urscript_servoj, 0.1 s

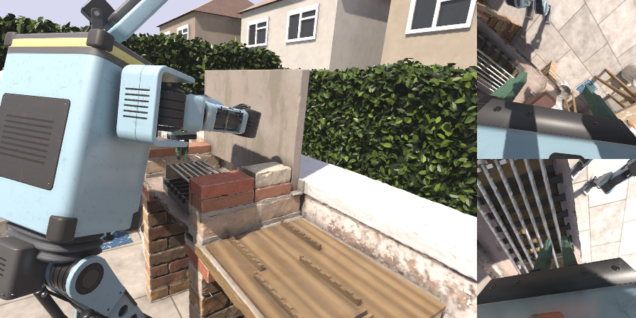R joints 98 19 -82 104 81 -97 28, 426 -32 195, 0 0 -100, -82 57 0, 19. L joints 129 67 -78 124 115 -110 63, 342 309 400, 0 0 -100, 0 100 0, 110. Torso joints 464. Base. Camera -538 -707 506, 89 39 -26, 41 -91 5
servoj([1.7107, 0.3301, -1.4300, 1.8090, 1.4128, -1.6927, 0.4889]) # right
rq_move(210) # right
servoj([2.2562, 1.1734, -1.3554, 2.1699, 2.0106, -1.9243, 1.0939]) # left
rq_move(0) # left
set_torso([0.464])
set_base([0.000, 0.000, 0.0000])

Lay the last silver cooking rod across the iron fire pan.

servoj([1.7681, 0.4676, -1.3805, 1.9623, 1.5159, -1.7487, 0.5127]) # right
servoj([2.2546, 1.1734, -1.3566, 2.1703, 2.0093, -1.9233, 1.0937]) # left
set_base([0.000, 0.000, -0.0001])
